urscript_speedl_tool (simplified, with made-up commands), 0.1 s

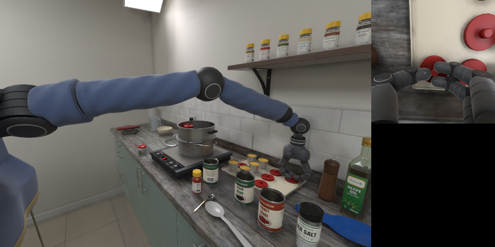R 513 452 738, 0 100 0, -55 -1 84, 2, tips 0 -15 158, 15 11 160, -15 8 159. Base. Camera 468, -1 22 98, 100 3 0

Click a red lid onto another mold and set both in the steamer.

speedl(in_tool([0.000, -0.001, -0.095, 0.00, 0.00, 0.00]), a=5)
rq_move(255)
set_thumb([0.000, -0.015, 0.005])
set_index([0.000, 0.000, 0.000])
set_middle([0.000, 0.000, 0.000])
set_base([0.000, 0.000, 0.00])
